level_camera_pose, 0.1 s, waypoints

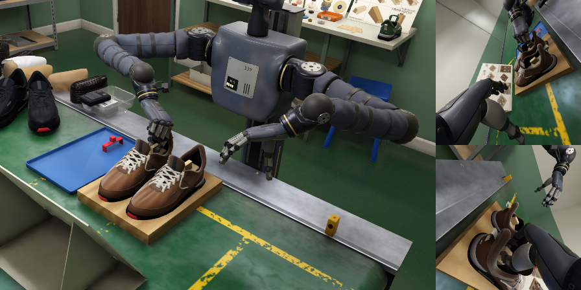R -127 702 1138, -18 91 -36, 81 -7 -59, 2, tips 15 36 124, 16 60 125, 7 45 62, -10 43 56, -22 42 51. L 124 605 914, -26 92 -31, 95 18 -26, 96, tips 15 12 123, 21 -106 124, 4 -106 125, -13 -107 122, -28 -104 102. Base. Camera 1608, 4 51 86, 100 -9 0
R468676535482591464581493441002t500500500i500500500m500500500r500500500l500500500 L531651479474592469595518474096t500500500i500500500m500500500r500500500l500500500 B500500500

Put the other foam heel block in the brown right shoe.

R468674535481591464581493441011t500491500i499509500m500500501r500500501l501500501 L531652479473591469595519475096t501499501 B499500500
